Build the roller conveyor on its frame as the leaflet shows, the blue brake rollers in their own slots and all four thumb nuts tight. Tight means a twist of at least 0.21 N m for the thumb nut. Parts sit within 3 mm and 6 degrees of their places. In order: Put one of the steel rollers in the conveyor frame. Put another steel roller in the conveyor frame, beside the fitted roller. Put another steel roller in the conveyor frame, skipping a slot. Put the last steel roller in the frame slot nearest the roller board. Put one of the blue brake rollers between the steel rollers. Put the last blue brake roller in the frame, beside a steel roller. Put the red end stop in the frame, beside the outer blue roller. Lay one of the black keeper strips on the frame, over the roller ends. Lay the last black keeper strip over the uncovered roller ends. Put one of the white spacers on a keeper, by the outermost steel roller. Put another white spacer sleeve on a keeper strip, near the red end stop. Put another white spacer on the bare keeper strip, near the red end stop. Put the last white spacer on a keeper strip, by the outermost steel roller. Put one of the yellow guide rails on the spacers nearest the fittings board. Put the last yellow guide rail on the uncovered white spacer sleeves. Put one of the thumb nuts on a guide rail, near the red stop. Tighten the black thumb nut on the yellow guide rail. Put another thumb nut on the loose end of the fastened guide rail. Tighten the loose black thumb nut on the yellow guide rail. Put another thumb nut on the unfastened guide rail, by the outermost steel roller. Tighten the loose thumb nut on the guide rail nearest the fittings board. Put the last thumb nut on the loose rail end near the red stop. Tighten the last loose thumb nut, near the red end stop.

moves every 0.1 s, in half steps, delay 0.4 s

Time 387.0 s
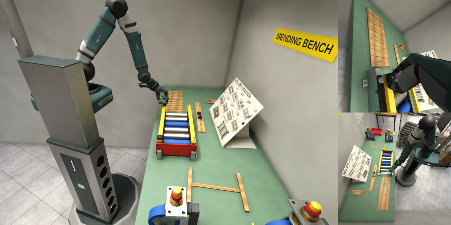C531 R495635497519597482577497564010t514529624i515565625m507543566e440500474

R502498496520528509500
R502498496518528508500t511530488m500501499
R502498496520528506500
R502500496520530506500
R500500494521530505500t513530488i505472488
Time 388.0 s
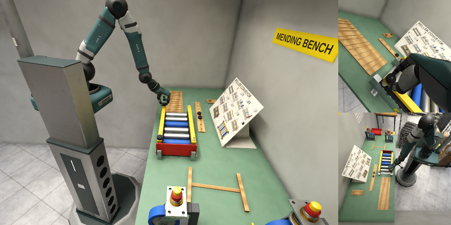C531 R495635496500599511598498519011t509529623i515564625m507545563e441500472

R499500496524528499500
R499502496524526496500
R499502496523524495500t516529488i502471487
R500500497514516498500
hold
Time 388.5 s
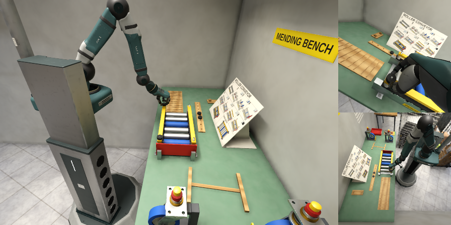C531 R495635496503596529600499495010t509530623i518565625m507545563e443501472

hold
Rt512522493i502477491
Rt504508498i500492498
Rt499499500i500501500
R501500499t500497500i500503500
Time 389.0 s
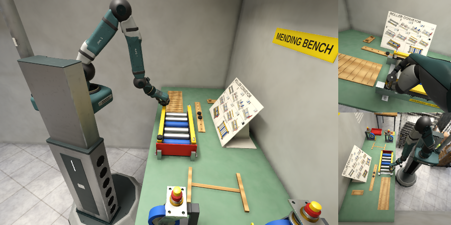C531 R495635496511589543597499477011t512530623i517565625m507545563e445503472

Rt501496500i501505500
Rt502488500i499512500m500499505
Rt503488500i498509500m500499506
Rt502493501m500500506
Rm499500506
Rm499500505
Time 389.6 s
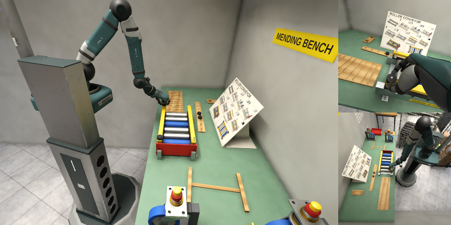C531 R495635496511589544597499477018t512525624i518570626m507545563e445503472

Rm500499504
hold
Rm500500501
hold
hold
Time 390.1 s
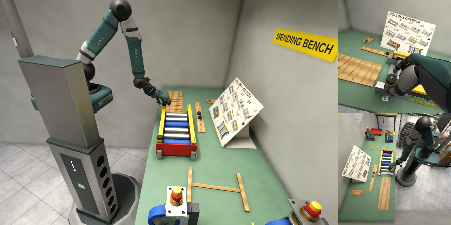C531 R495635496511589544597499477030t514516625i516577626m506544573e445503472

R501498501490490501500t501504500i500497500
R501498504479478504500t502514498i501487498m500500498
R501496504473472504500t501506499i500494499m500500499
R501496504474472502500t501515497i501486497m500500498
R501498504476470501500t499495501i499505501m500500501
R503498506476470498500t499493501i499507501
R503498506476470498500t499491501i499508501m500500502
R501500504477470497500t499496500i499503500
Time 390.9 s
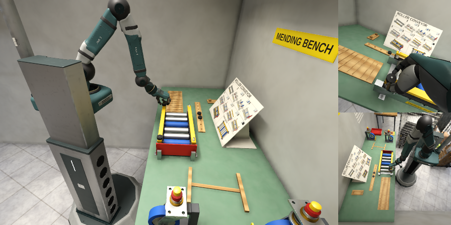C531 R495635496505594534599499489017t516525624i516569624m506544573e443501472

R498500504479470495500t500499500
R498500504478468494500
R498498504479468492500
R498500504479470492500
R497500506480470491500
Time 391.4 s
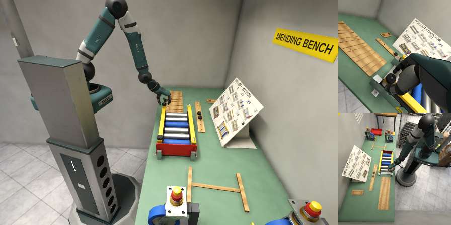C531 R495635496500599513599498516025t515519624i515575625m506544574e441500472

R497500506479468490500
R497500503480468488500
R497500503482470487500
R497500503483472485500
R497502503485476487500
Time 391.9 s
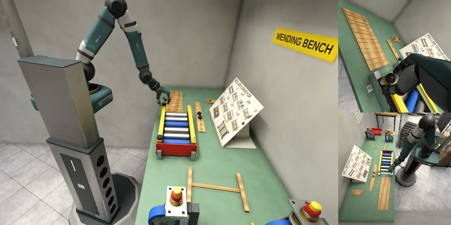C531 R495635497506600495590497543025t515519624i515574625m506544574e440500473

R497502503490486493500
hold
hold
R500500500500500500500
hold
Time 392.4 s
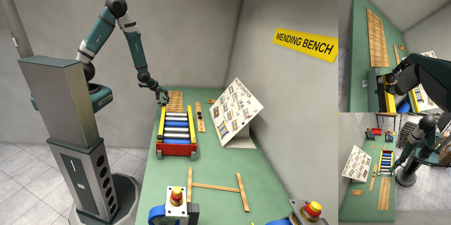C531 R495635497521596482575496566025t515519624i515574625m506544574e440500475

Rt500505500i500496500
hold
Rt500505500i500496500
Rt500504500i500496500
Rt500503500i500496500
Rt500503500i500496500
Rt500504500i500496500
Rt500499500i500496500
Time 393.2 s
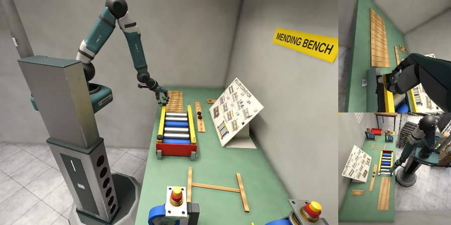C531 R495635497522596481574496568018t515524624i515571625m506544574e440500475

Rt500505499i500495499
Rt501517495i502484495m500500497
Rt503529489i505474489
Rt503531488i505471488m500500497
Ri504471487m500500497
Rm500500497
Rm500500497
Rt504530488i505471488m500500497
R500498500501502501500
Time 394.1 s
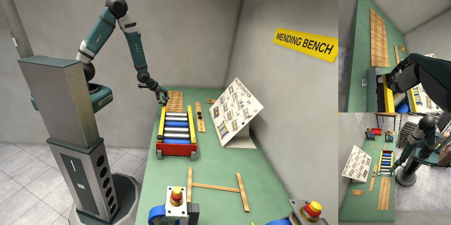C531 R495635497522596481574496567011t516529624i519565625m506544571e440500475

R501498499507510504500m500500497
R503498497512520510500
R503498497518526513500m500500497
R503498497518528513500
R504498496517528512500
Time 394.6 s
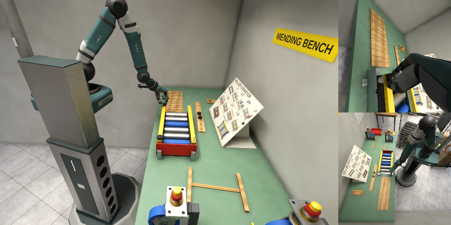C531 R495635497522596481574497567011t515529624i515565625m506544567e440500475

R503498494518528510500t508531488m500501499
R503498494518530510500
R503498492520530509500
R503498492518528508500t513531488i505472488
R502500490518528508500
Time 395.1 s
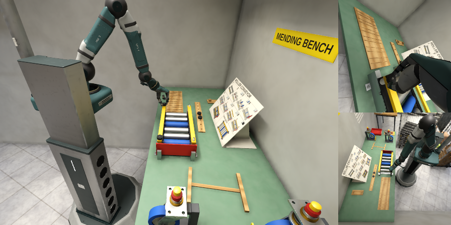C531 R495635497510599490585497552010t511529624i515565625m506544563e440500474

R502500490520528506500
R500500492521528505500t515531488
R499500493520528503500
R499500493520528503500t517531487
R499500493521528502500
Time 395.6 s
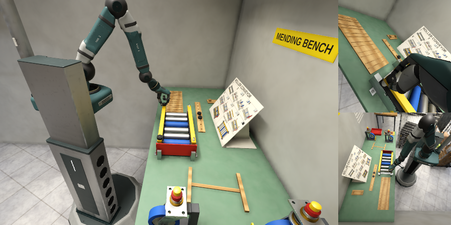C531 R495635497501600505596497529010t508529623i517564625m506545562e441500473

R499500493521528502500t519530487
R500502492523528501500
R500502492524528499500t521529488i501471487
R499502493524528496500
R499502493523524498500t522530487
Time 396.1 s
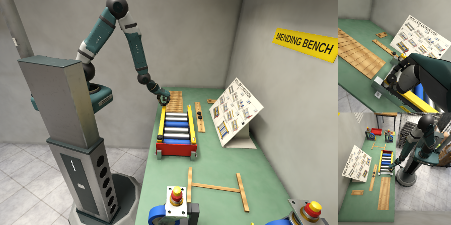C531 R495635497501597522600498504009t507531623i520564625m506545562e442500472

R499502493514516498500t522531487i504472488
hold
hold
hold
Rt512516496i502485496
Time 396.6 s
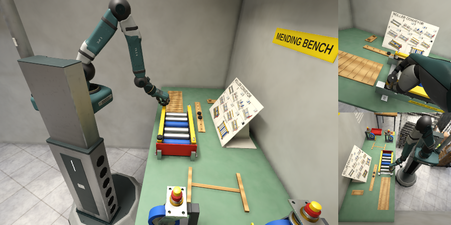C531 R495635497510590542598499479010t508530623i516566625m506545562e445502472

Rt499500500i499500500
Rt500498500i500502500
R502502493t500496500i499504500
Rt503488500i500509499m500499503
Rt506485501i500511500m500499507
Rt505491501i500506500m500499508
Rt504497501i500501500m500500506
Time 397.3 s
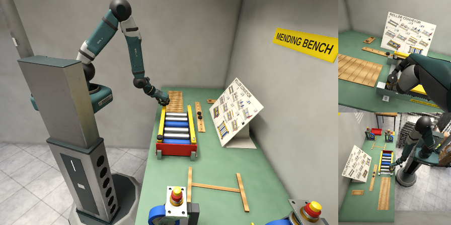C531 R495635497511589544597499477012t507529623i515568626m506545562e445503472

Rt502501500m500500505
hold
hold
hold
R497488494500502500500
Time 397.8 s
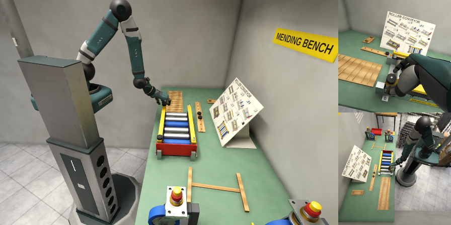C531 R495635496511589544597499476031t513515624i515578625m506543571e445503472

R496474487m500500501
R496460482497502503500t501506500i500494500m500500499
R499456482494500506500t501502500i500498500m500500501
R513462490490496507500t501509499i501492499m500500499
R531474501487490507500t500499500i500501500m500500501
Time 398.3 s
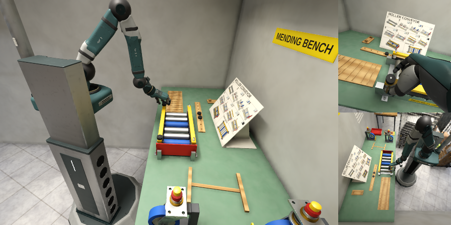C531 R495633495512589544597499476029t514516624i515578625m506543574e445502471

R559488516486486505500
R581498527486482502500
R597508538484480498500
R604514542484478498500
R602522544484478498500
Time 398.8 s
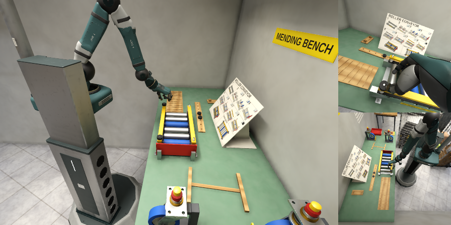C531 R497625493507592539598502478020t515522624i516572625m506543574e435495467

R602526544485478495500
R604532539485478495500
R604534534483478494500
R604536525483478494500
R603536518483478494500
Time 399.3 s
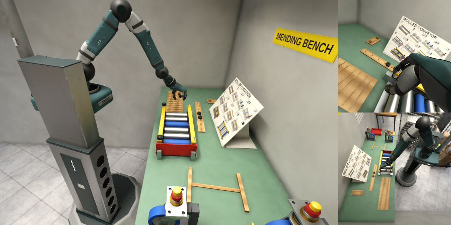C531 R521628502501597526600500496025t515519624i515575625m506543575e446503472

R592538509482480495500
R574542502483480494500
R545540498487484495500
R521532499492490497500
R507518499
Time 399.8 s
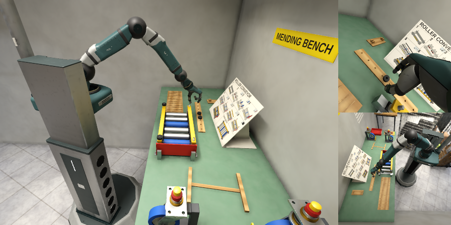C531 R547636509500599511599498516025t515519624i515575625m506543575e461521477

R501506499499498499500
hold
hold
hold
hold
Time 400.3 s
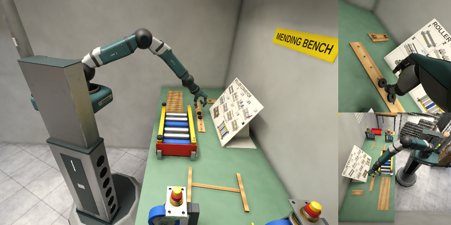C531 R558645509502600501596498528025t515519624i515575625m506543575e468534478

hold
R500524500501500499500
R500548500
R503556500
R503546500
R500536500
R500528500t500504500i500495500
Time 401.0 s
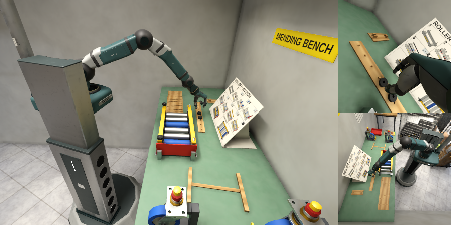C531 R558648509502600501596497528025t515519624i515575625m506543575e469534478

R500516500
R500508500t500504500i500495500
Rt500503500i500495500
Rt500503500i500495500
Rt500503500i500495500
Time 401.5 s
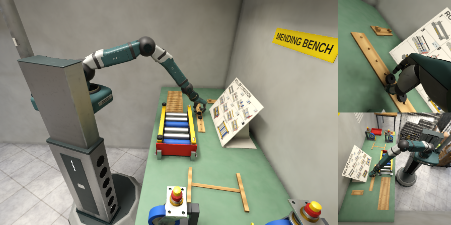C531 R559658509503600501596497528022t515521624i515573625m506543575e472543479

Rt500503500i500495500
Rt500499500i500499500
Rt500503500i500496499m500500499
R499498499t501508499i501492498m500500497
R499488499t501510498i501491497
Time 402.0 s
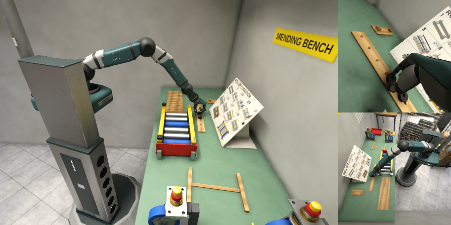C531 R559659509503600501596497528015t515525624i515566626m506543575e472544479

R500474500t500508498i501492498m500500497
R500454500t500510498i501491498m500500497
R496436498500500500500t500509498m500500497
R483420488m500500497
R472410480500502500500m500500497
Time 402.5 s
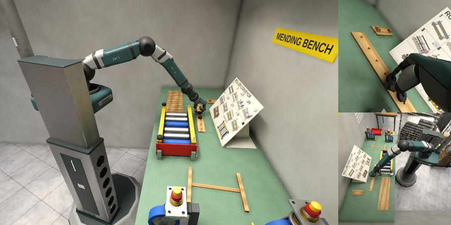C531 R558657509503600501596497528013t515526624i515564625m507543572e472543479

R460408472500504500500
R451414469i501492498m500500497
R443428463499504501500
R439444462m500500497
R441474465500504500500
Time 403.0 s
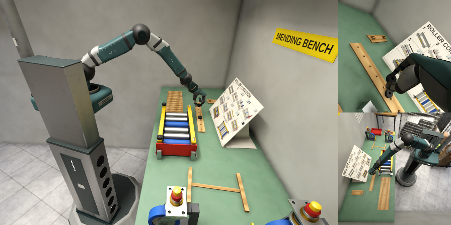C531 R556641507503600501596496528013t515526624i515564626m507544568e466528477

R450500470500504500500
R469520479m500501499
R488526490
R497520497500500503500
hold
